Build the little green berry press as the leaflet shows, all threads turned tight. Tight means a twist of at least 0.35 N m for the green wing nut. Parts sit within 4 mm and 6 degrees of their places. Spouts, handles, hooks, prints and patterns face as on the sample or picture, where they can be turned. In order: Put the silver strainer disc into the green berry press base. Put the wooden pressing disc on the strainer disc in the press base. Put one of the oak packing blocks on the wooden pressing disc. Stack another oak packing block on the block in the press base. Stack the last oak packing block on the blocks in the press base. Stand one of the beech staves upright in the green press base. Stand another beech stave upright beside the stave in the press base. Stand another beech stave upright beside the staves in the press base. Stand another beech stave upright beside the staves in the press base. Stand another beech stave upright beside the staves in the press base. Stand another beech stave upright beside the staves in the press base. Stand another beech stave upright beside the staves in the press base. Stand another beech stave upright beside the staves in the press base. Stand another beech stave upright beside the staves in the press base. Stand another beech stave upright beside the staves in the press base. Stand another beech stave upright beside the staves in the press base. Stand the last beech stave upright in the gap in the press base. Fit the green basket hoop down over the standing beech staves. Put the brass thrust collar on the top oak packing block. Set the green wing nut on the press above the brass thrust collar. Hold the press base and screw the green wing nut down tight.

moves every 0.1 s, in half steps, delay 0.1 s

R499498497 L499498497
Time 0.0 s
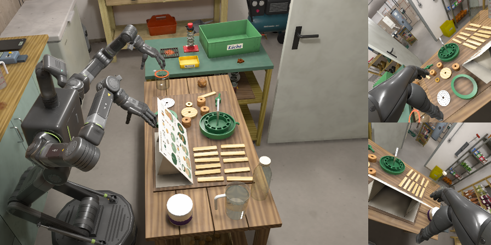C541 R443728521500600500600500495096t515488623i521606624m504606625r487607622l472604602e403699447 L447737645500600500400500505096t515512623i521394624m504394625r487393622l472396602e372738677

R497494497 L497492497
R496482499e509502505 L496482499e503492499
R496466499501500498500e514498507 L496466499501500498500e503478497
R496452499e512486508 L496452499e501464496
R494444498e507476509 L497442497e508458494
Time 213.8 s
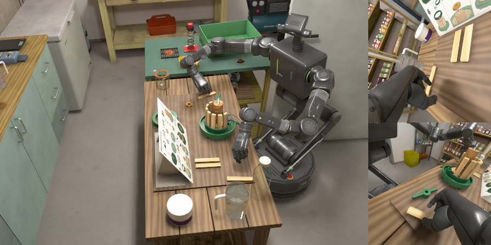C541 R525803680533593516543500410017t515525625i516570626m506543574r490540566l479539560e548762749 L558799525525595483558499582016t516475625i515431625m507457575r490460566l479461559e636775552

L497510454502460507500
L497510454502460507500
L497506454502460507500
L497506454502460507500
L496506456501462509500
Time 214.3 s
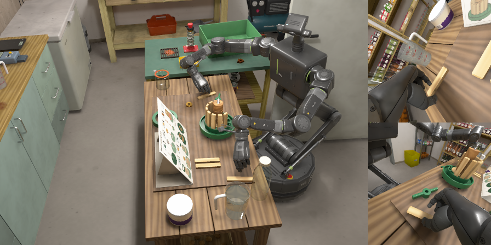C541 R525803680533593516543500410017t515525625i516570626m506543574r490540566l479539560e548762749 L557802515525597493529500596016t516475625i515431625m507457575r490460566l479461559e630772555

L497508461500464506500
L500504470498472506500
L500502481499482504500
hold
hold
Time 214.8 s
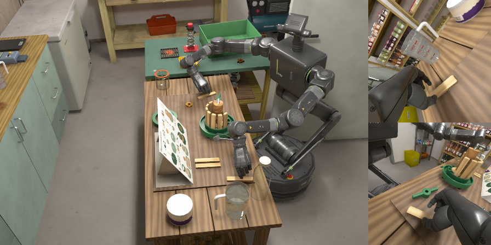C541 R525803680533593516543500410017t515525625i516570626m506543574r490540566l479539560e548762749 L555803508521598499505500600016t516475625i515431625m507457575r490460566l479461559e621766561

hold
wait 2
L502504501
L502510501
L501520503500498500500
L501526503
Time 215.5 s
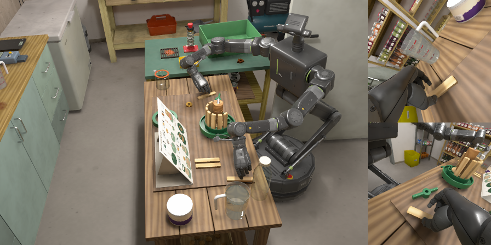C541 R525803680533593516543500410017t515525625i516570626m506543574r490540566l479539560e548762749 L555805508521598499505500600016t516475625i515431625m507457575r490460566l479461559e621767561

L501530503
L501528503
L503522503
L503514503
L504506501
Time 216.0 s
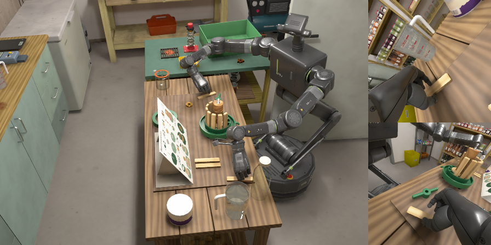C541 R525803680533593516543500410017t515525625i516570626m506543574r490540566l479539560e548762749 L555812508521598499505500600016t516475625i515431625m507457575r490460566l479461559e621770562

L504502501
hold
Lt499500500
L502500501
hold
hold
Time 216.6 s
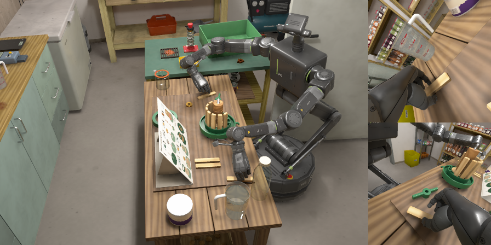C541 R525803680533593516543500410017t515525625i516570626m506543574r490540566l479539560e548762749 L555812509521598499504500600016t515475625i515431625m507457575r490460566l479461559e621770562

hold
Lt500495500i500505500
hold
L504500499t500494500i500505500
Lt500494500i500505500
Lt500497499i500502499
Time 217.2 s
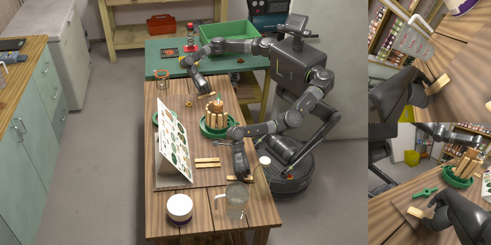C541 R525803680533593515543500410017t515525625i516570626m506543574r490540566l479539560e548762749 L555812509521598499505500600011t515472625i515435626m507457575r490460566l479461559e621770562

Lt501492498i501506498m500500499r500500499l500500499
Lt501487496i502511496m500500497r500500497l500500497
Lt502484495i502513496l501500497
L504496499m500500497r500500497
L503488499i502513496m500500497r500500497l501499498
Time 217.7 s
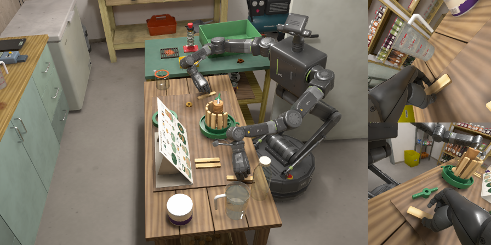C541 R525803680533593516543500410017t515525625i516570626m506543574r490540566l479539560e548762749 L555812509521598499505500600009t515471624i515437625m507457572r490460563l479461557e621770562

L502478505501500504500t501488497i502511497m500500497l501499498
L503466516501502509500t501493498i501507498m500500497r500500497l500500498
L506462532500504517500t501494499i501506499m500500497r500499497l500500498e543520469
L508462550501506526500m500500497
L510468561502508535500t501493498i501507498m500500497l500499499
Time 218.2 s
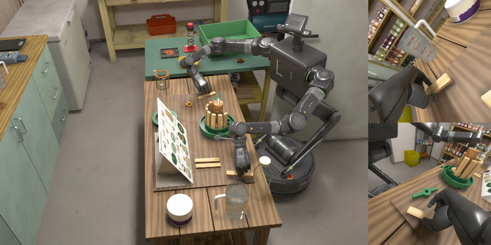C541 R525803680533593516543500410017t515525625i516570626m506543574r490540566l479539560e548762749 L555806514511599499507501600009t515471624i516436625m507457567r490459559l479460553e628773557

L509472569505510540500t501491498i501509498r500499499l500499499
L511474572505510540500t500490497i501510497m500499498r500499498l500499499
L508474573507510539500t501488497i502511497l500499499
L508474573507510539500t501487496i502513496m500499498r500499498l500499499
L506474572507510539500t501486496i502514496l500499499
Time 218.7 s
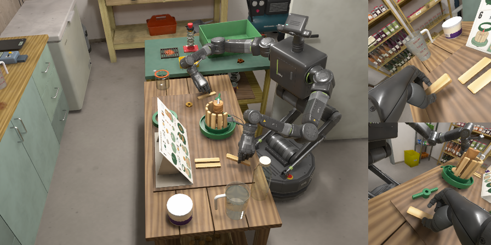C541 R525803680533593516543500410017t515525625i516570626m506543574r490540566l479539560e548762749 L556799532477597503515500599009t515470624i516437625m507456564r490458557l478459552e643786553

L508476573507508541500r500499499e544538501
L509476571509508539500i502514495
L509478571509510539500
L507476570509510539500t502488497i502512496
L505478570509510539500t501489497i501510497
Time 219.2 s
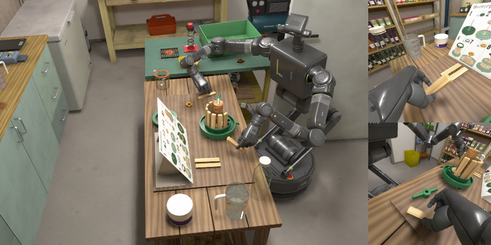C541 R525803680533593516543500410017t515525625i516570626m506543574r490540566l479539560e548762749 L556794549449585511522500598009t515470624i516437625m507455563r490457556l478458551e651793553

L505478570510510538500t501494499i500506499
L505480570512510538500m500500501r500500501
L505478570512510538500l501501501
L505480570512510538500i501507498m499500502e532540528
L505480570512510538500e531540532
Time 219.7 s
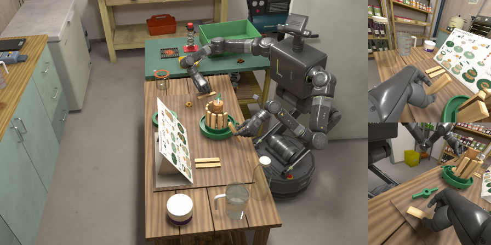C541 R525803680533593516543500410017t515525625i516570626m506543574r490540566l479539560e548762749 L556788566426563523530500595010t515471625i515436626m507455564r490457557l478459552e659804559

L505480570514510539500e529542538
L504480572514510539500e524546547
L502482571514510539500e522546552
L502484571514510537500e522546559
L501488564515508535500e521544561
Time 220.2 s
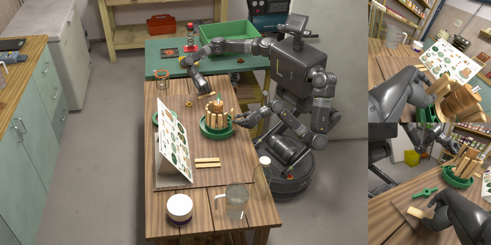C541 R525803680533593516543500410017t515525625i516570626m506543574r490540566l479539560e548762749 L556782584413533536538500593010t515471625i515436625m506456565r490457557l479459552e666815569

L498496554514508533500
L492506535510506525500
L485514514507504515500
L484514497504502508500
L487512489
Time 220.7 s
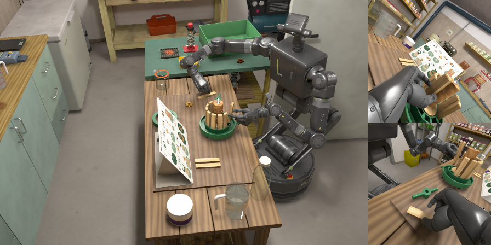C541 R525803680533593516543500410017t515525625i516570626m506543574r490540566l479539560e548762749 L553782594410511542543500591010t515471625i515436625m506456565r490457557l479459552e670823582

L493506489
hold
hold
hold
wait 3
L504502499502500501500
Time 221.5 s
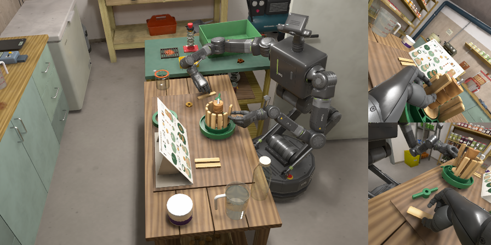C541 R525803680533593516543500410017t515525625i516570626m506543574r490540566l479539560e548762749 L552784593410510543543500590010t515471625i515436625m506456565r490457557l479459552e670823582

L504506499
L504508499
L503508499
L503508499
L503506499
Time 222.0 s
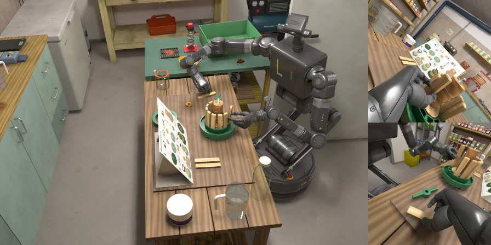C541 R525803680533593516543500410017t515525625i516570626m506543574r490540566l479539560e548762749 L552786593410510543543499590010t515471625i515436625m506456565r490457557l479459552e671824583

L503502499
L503500499
hold
hold
hold
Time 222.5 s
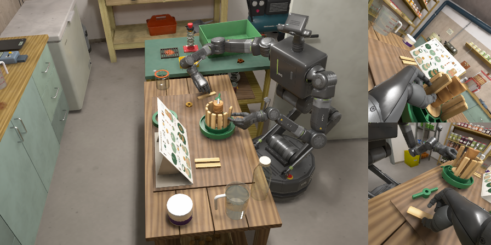C541 R525803680533593516543500410017t515525625i516570626m506543574r490540566l479539560e548762749 L552786593410510543543499590010t515471625i515436625m506456565r490457557l479459552e672824583

hold
hold
L502502501
L502504501499500497500
L500510500498500495500
L500514500498500495500
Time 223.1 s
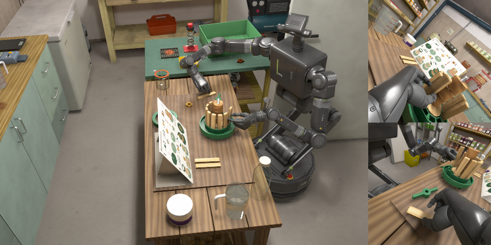C541 R525803680533593516543500410017t515525625i516570626m506543574r490540566l479539560e548762749 L552787593410511543543499590010t515471625i515436625m506456565r490457557l479459552e672824583

L497520501496500492500
L499518504496500492500
L499512502496500492500e496494488
L500508500
hold
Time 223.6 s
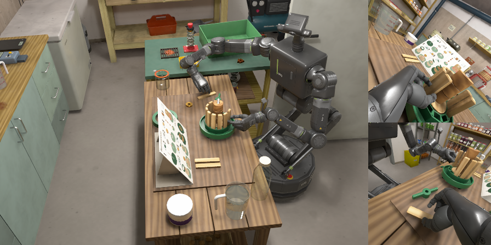C541 R525803680533593516543500410017t515525625i516570626m506543574r490540566l479539560e548762749 L551792593411518542543499590010t515471625i515436625m506456565r490457557l479459552e672824583

hold
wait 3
Lt500497499i501503499
Lt500499500i500500501
Lt500501500i500499500
Lt500502500i499498500
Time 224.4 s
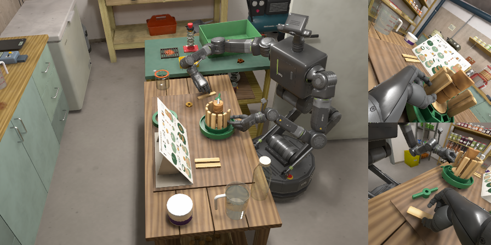C541 R525803680533593516543500410017t515525625i516570626m506543574r490540566l479539560e548762749 L551792593411518542543499590011t515472625i515436626m506455565r490457557l479459552e671823582

Lt500502500i500497500
Lt500503500i500496500
Lt500503500i499495500
Li499494500
Li499493500
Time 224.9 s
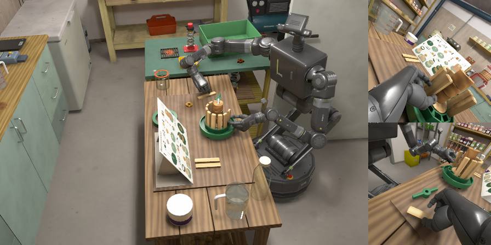C541 R525803680533593516543500410017t515525625i516570626m506543574r490540566l479539560e548762749 L551792593411518542543499590015t515476625i515435625m506455565r490457557l479459552e671823582

hold
L503498497i499492501
L508496494
L519492488i499492502
L530486481i499492501
L533484473498498495500
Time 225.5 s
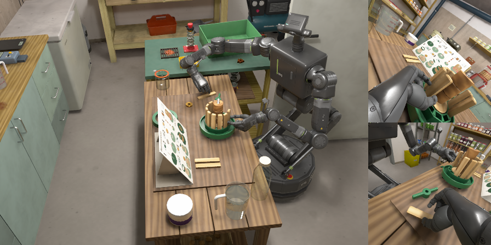C541 R525803680533593516543500410017t515525625i516570626m506543574r490540566l479539560e548762749 L553791592411518542543499590019t515476625i515429626m506455565r490457557l479459552e673823581

L522486468495496490500i500501500m500501502r500501502l500500502
L499490455492492482500i501505500m500501505r500502503l500501502
L475500446490488473500t501499500m500500506r500503504l500502505e450468457
L456506440488484468500t500499500m500500503r500501506l500501503e427464459
L447510439487482464500m500500502l500500503
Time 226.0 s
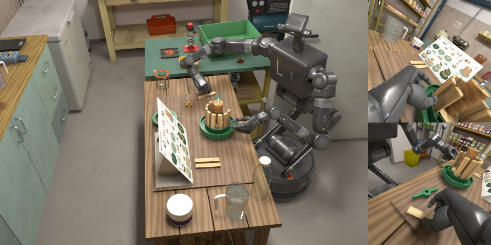C541 R525803680533593516543500410017t515525625i516570626m506543574r490540566l479539560e548762749 L552791580413536533535499594018t515476625i515430626m506456570r490460562l478461556e667816571

L446514438487484464500i500501500m500500502l501500502
L446512438488484462500r500500502
L446514438490482462500m500500502l500500502
L446512438490482462500m500500502e412448490
L444514437492482463500m500500502l500500501e413442493
